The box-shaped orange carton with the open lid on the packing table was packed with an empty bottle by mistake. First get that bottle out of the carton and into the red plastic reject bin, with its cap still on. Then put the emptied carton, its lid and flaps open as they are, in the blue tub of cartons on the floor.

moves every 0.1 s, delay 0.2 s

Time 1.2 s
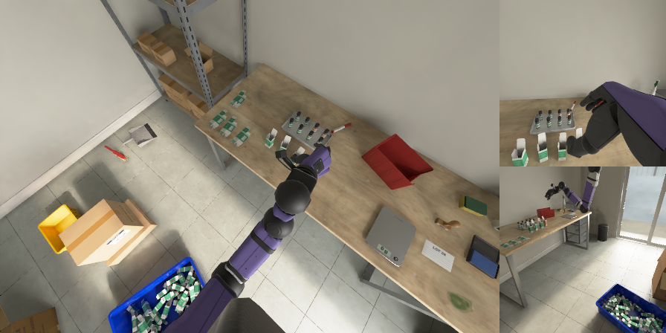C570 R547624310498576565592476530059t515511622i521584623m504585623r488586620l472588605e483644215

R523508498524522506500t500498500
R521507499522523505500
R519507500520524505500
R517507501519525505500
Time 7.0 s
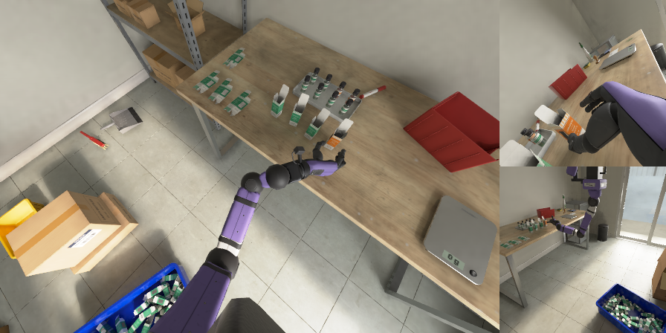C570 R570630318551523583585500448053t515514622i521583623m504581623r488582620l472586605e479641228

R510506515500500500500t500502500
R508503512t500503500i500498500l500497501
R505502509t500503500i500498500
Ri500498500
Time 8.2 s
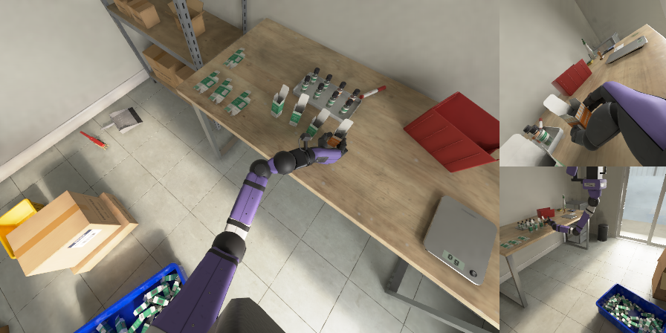C570 R577632328551523583585500447032t515524622i521571623m504571623r488571620l472573608e483636237

Rt500504499i500496499m500499499r500498499l500494500
Rt500510497i500496499m500500499r500497499
hold
Rt500512497i500495499m500498499r500499500l500497500
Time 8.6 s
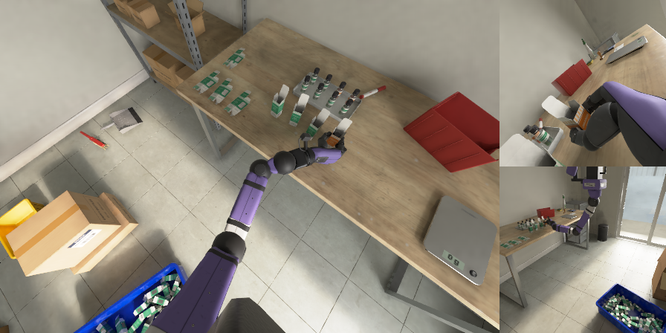C570 R577632328551523583585500447029t515522622i521567623m504567623r488566620l473567608e483636237

Rt500510498
hold
Rt500509498
R500499500
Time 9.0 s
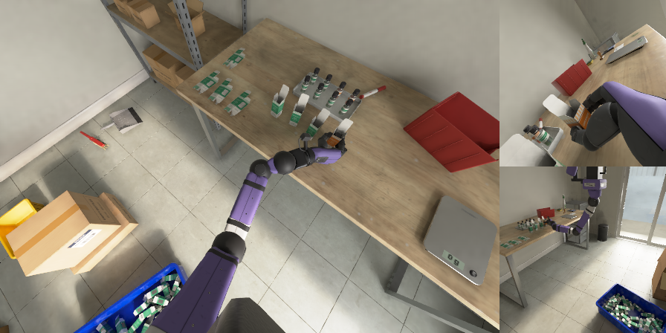C570 R577632328551523583585500447028t516524622i521568623m504568622r487567620l473563608e483636237

R502494500497500499500
R505486500494500497500
R514472498487499495500
R524462496480498493500
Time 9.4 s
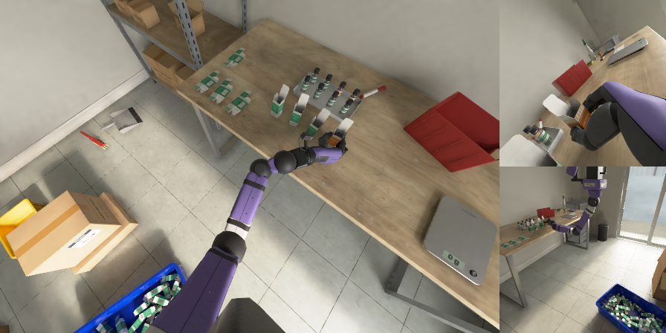C570 R577630328552525582585496447028t516524622i521568623m504568622r487567620l473563608e484635238

R535456492474498493500
R540457490470497494500
R541459487469496496500
R541463485469495498500
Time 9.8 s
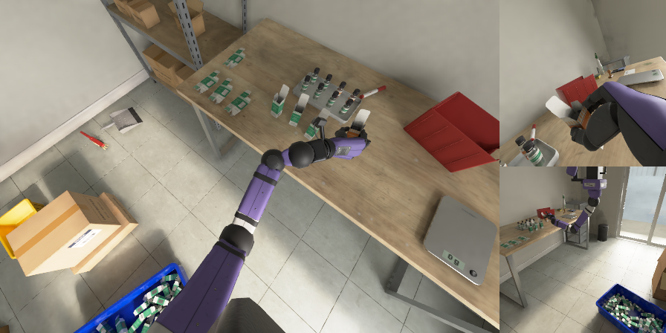C570 R587617326553542574585476453028t515524622i521568623m504568622r487567620l473563608e489632242

R539466482469494499500
R537469480469492501500
R536475475469491503500
R536480472469490504500
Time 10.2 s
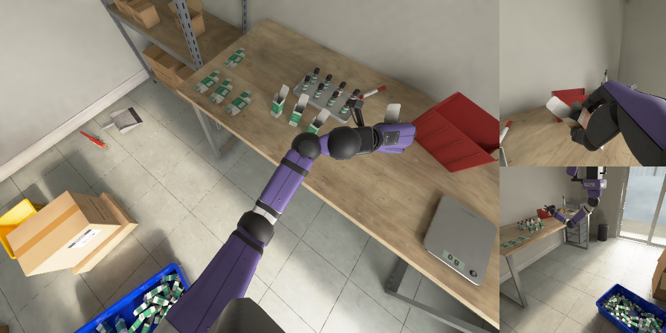C570 R603603319549569553587457475028t515524622i521568623m504568622r487567620l473563608e502621250

R535488467470489506500
R534494464471488507500
R533501462473487507500
R531505464476488507500
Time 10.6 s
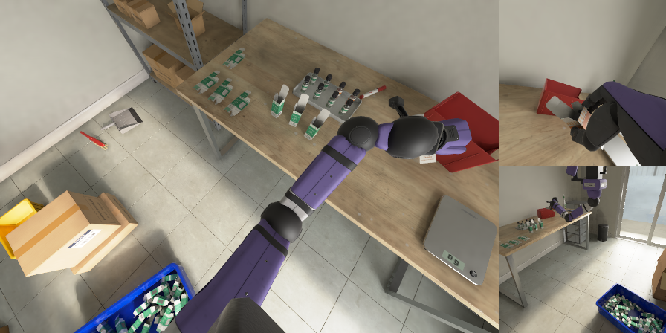C570 R617597306538588527591459506028t515524622i521568623m504568622r487567620l473563608e517607254

R523507471482490506500
R515505481488493504500
R506504491
R502501497498499501500
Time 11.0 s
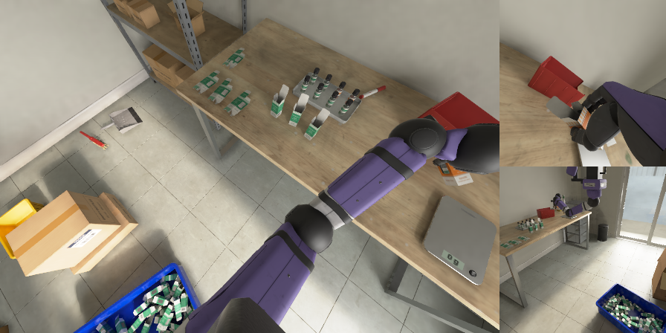C570 R628599292528596504591472531028t515524622i521568623m504568622r487567620l473563608e529596250

R500500500
hold
hold
B503500500
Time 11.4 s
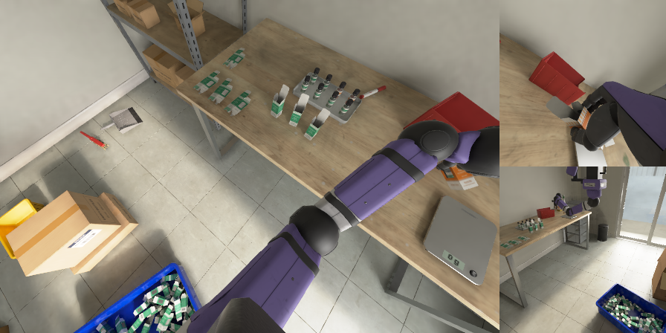C570 R629599291527596501591474534028t515524622i521568623m504568622r487567620l473563608e531594249

B511500500
B524500500
B537500499
B549501499
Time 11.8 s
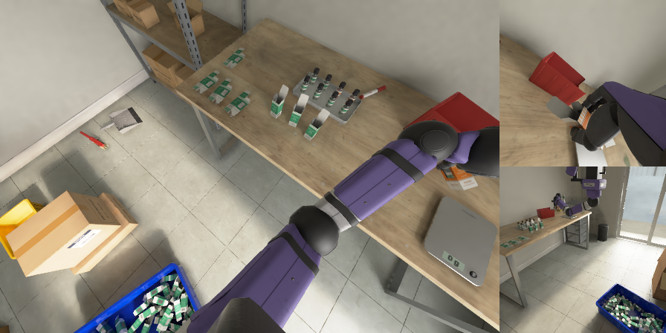C570 R629600290527596501591474534028t515524622i521568623m504568622r487567620l473563608e532594250

B558501499
B564500499
B568500498
B569501498
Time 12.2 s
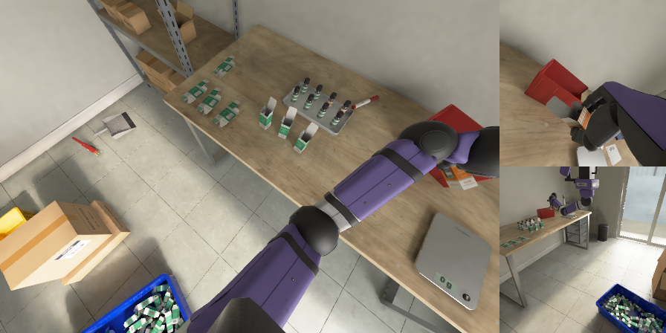C570 R629599291527596501591474534028t515524622i521568623m504568622r487567620l473563608e529594247

B568501499
B564501499
B557501499
B548501499
